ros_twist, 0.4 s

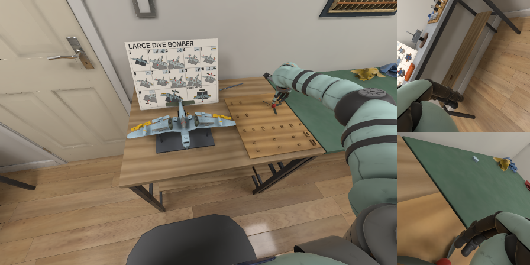R 627 -531 872, 4 5 -100, 25 -97 -4, 28, tips 12 19 105, 20 59 105, 5 60 105. L 147 555 903, -21 -1 -98, -15 -99 4, 81, tips 13 10 103, 18 -89 104, 3 -90 105. Base. Camera 148 -15 1340, 59 -13 -80, -18 -98 3

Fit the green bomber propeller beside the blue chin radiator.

right_twist: {linear: {x: -0.002, y: 0.000, z: -0.016}, angular: {x: 0.00, y: 0.00, z: 0.00}}
right_gripper: {position: 0.027}
right_thumb: {thumb_x: 0.000, thumb_y: 0.000, thumb_z: 0.000}
right_index: {index_x: 0.000, index_y: 0.000, index_z: 0.000}
right_middle: {middle_x: 0.000, middle_y: 0.000, middle_z: 0.000}
left_twist: {linear: {x: 0.000, y: 0.000, z: 0.000}, angular: {x: 0.00, y: 0.00, z: 0.00}}
left_gripper: {position: 0.081}
left_thumb: {thumb_x: 0.000, thumb_y: 0.000, thumb_z: 0.000}
left_index: {index_x: 0.000, index_y: 0.000, index_z: 0.000}
left_middle: {middle_x: 0.000, middle_y: 0.000, middle_z: 0.000}
cmd_vel: {linear: {x: 0.000, y: 0.000}, angular: {z: 0.000}}
